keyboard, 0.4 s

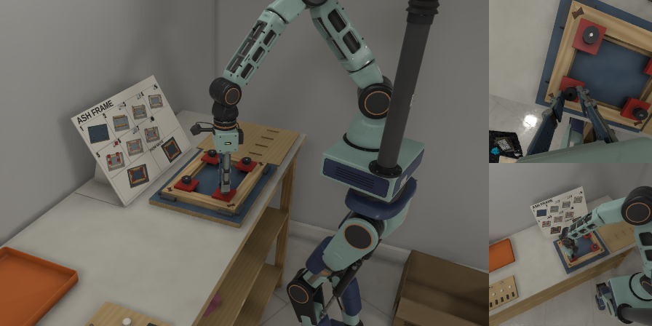R -36 693 1078, 0 100 0, -21 0 98, 31. Base. Camera 772, 2 50 86, 100 -4 0

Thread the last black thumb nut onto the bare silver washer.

> f3 x10
